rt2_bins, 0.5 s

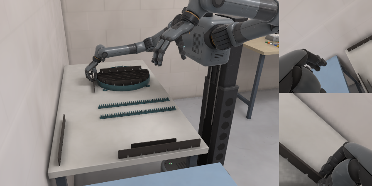R 639 -470 45, -14 1 -99, 99 -6 -14, 1, tips 17 36 124, 24 54 126, 6 54 125, -13 40 66. L 469 415 454, 1 1 -100, -100 -9 -1, 96, tips 17 13 122, 29 -106 123, 6 -107 125, -18 -107 121. Base. Camera 850 1176 725, -29 -85 -44, -94 33 0

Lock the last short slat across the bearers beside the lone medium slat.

0 128 128 128 128 128 128 255 130 147 119 127 117 123 128 119 123 128 128 123 128 128 128 128 128 128 0 128 128 128 128 128 128 128 128 128 128 128 128 128 128 128
